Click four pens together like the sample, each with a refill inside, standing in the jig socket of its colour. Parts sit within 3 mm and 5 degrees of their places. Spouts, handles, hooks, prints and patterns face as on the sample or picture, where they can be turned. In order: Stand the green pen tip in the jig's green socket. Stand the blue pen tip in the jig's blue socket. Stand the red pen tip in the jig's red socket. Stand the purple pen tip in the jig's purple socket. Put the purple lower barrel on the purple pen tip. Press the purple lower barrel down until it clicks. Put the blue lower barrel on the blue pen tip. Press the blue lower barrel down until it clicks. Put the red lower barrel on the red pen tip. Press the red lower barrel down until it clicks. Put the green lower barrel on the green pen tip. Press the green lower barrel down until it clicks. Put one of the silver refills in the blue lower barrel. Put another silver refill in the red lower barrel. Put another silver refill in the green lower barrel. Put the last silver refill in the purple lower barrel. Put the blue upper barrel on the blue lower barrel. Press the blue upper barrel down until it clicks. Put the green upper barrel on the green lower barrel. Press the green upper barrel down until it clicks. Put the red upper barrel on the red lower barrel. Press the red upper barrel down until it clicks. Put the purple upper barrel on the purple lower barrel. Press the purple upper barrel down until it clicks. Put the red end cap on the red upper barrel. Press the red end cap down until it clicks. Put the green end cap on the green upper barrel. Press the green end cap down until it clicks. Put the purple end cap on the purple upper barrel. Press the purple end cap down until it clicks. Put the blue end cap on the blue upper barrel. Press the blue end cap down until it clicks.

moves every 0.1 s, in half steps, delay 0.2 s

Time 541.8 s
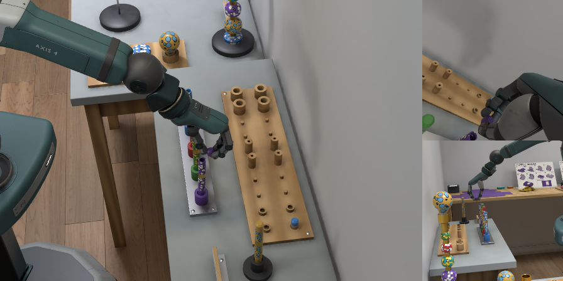C547 R490763487501600500599499487007t515535624i524557625m506558625e377684498

R496510502
hold
R500502500
hold
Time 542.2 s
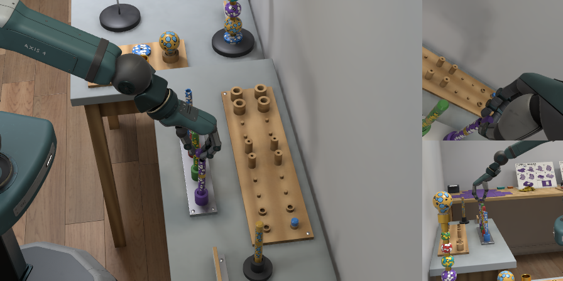C547 R487764488500600500599500487007t515535624i524557625m506558625e375684498

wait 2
R504500498
R506502499
R506504499
R506506499
R504510498
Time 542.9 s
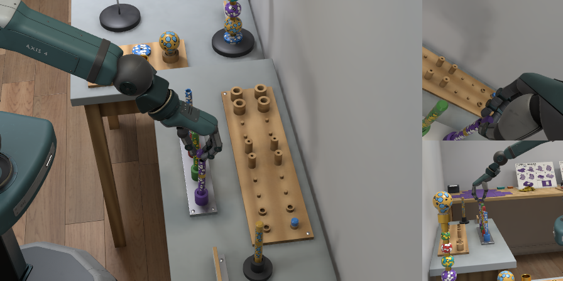C547 R488765488500600500599500487007t515535624i524557625m506558625e376684498

R500512500
R494510501
R490508501
R492506501
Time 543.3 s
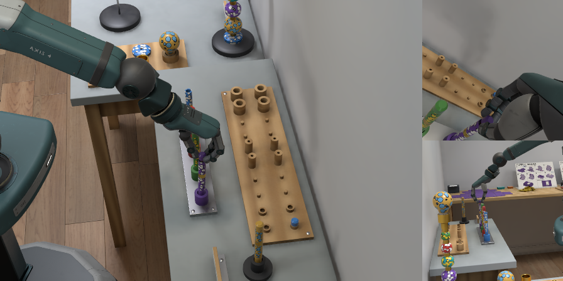C547 R489767488500600500599500487007t515535624i524557625m506558625e377684498

hold
hold
hold
Rt500507498i499497499m500497499
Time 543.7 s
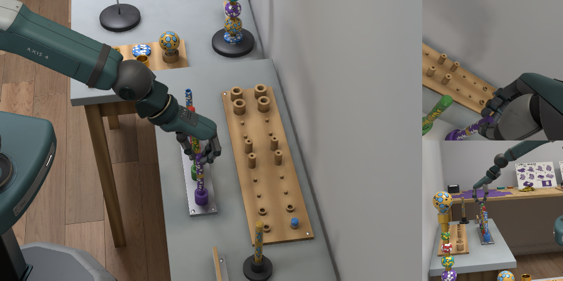C547 R487768488500600500599500487007t515535624i524557625m506558625e376684498

Rt500502500i500499500m500499500
Rt500498500i500502500m500502500
Rt500497500i500503500m500503500
hold
Rt500499500i500501500m500501500
R500498498i500501500m500501500
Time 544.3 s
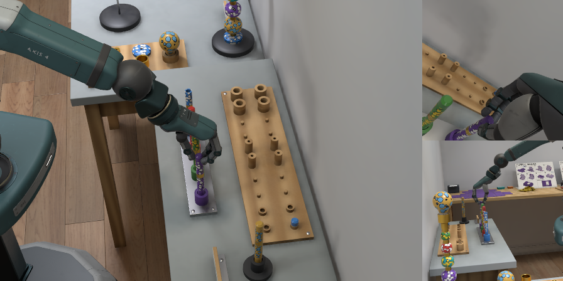C547 R487768488500600500599500487012t515533624i524559625m506560625e376684498

R500490498i500501500
R500484500
R500484500i500501500
R500488500m501500500
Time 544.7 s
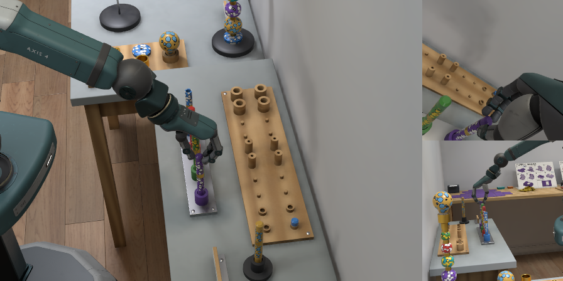C547 R487766488500600500599500487014t515532624i524561625m506561625e376684498

hold
hold
Rt500502500i500498500m500498500
Rt500505500i500496500m500495500
Ri500496500
